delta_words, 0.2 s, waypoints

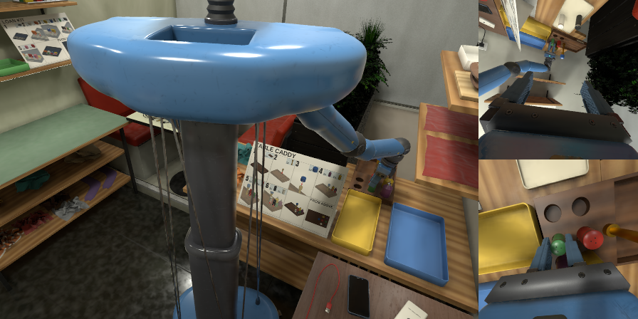R 656 832 1056, -19 97 12, 51 -1 86, 29. L 118 478 1215, 83 53 -16, 19 0 98, 94. Base. Camera 915, 1 56 83, 100 -2 0

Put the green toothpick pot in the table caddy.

R down 9 tipaway 0 close 4 L right 0 B500500500
